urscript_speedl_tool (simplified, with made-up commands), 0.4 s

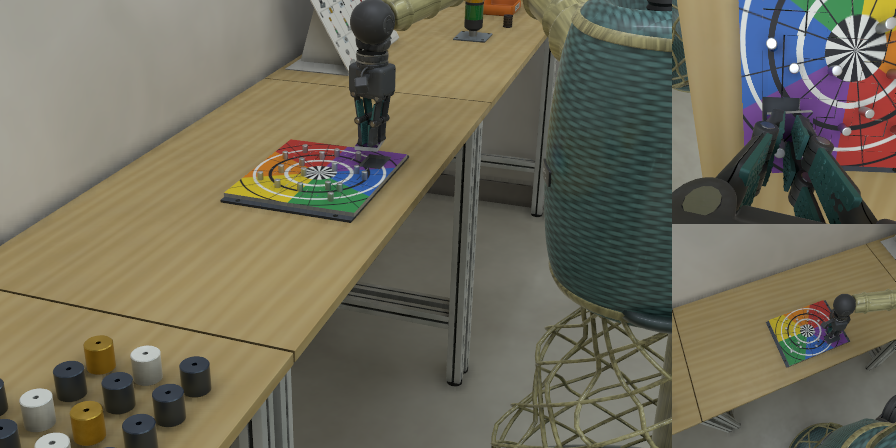R 66 672 1853, 0 100 0, -81 0 58, 11. Base. Camera 747, 0 43 90, 100 1 0

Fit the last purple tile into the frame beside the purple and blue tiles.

speedl(in_tool([0.012, -0.030, 0.058, 0.00, 0.00, 0.21]), a=5)
rq_move(239)
set_base([0.000, 0.000, 0.000])
